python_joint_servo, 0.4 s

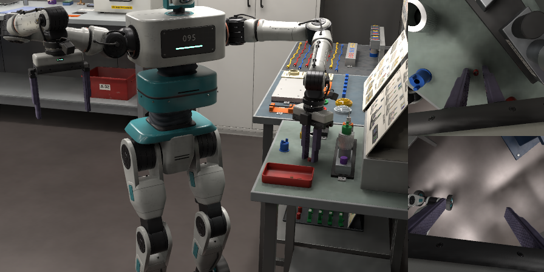R joints 11 105 5 103 108 -102 14, 341 -487 246, 0 0 -100, 0 -100 0, 128. L joints 96 43 -113 88 95 -72 147, 511 260 17, 0 0 -100, 97 24 0, 28. Torso joints 388. Base. Camera 1883 -815 771, -83 42 -37, 45 89 -1
right.servo_j([0.197, 1.832, 0.083, 1.799, 1.892, -1.781, 0.248])
right.gripper.move(0.128)
left.servo_j([1.674, 0.750, -1.970, 1.527, 1.665, -1.249, 2.561])
left.gripper.move(0.028)
torso.move(0.388)
base.move(0.000, 0.000, 0.000)

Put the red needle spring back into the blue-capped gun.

right.servo_j([0.206, 1.819, 0.068, 1.808, 1.879, -1.777, 0.252])
left.servo_j([1.651, 0.752, -1.958, 1.523, 1.649, -1.243, 2.563])
left.gripper.move(0.000)
torso.move(0.393)
